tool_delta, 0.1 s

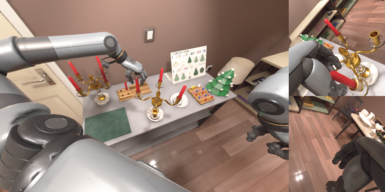R 389 344 85, 5 100 -2, 85 -5 -53, 37, tips 16 20 123, 26 73 124, 6 74 125, -13 41 66. L -41 357 401, 4 100 1, -100 4 5, 34, tips 16 -22 123, 26 -72 124, 6 -72 124, -13 -41 64. Base. Head 24 50. Camera 684, 0 77 64, 100 0 0

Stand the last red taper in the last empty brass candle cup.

R500500500t500499500i500500500m500500500r500500499 L500500500500500500501t500501500i500500500m500500500r500500502 B500500500 E499500
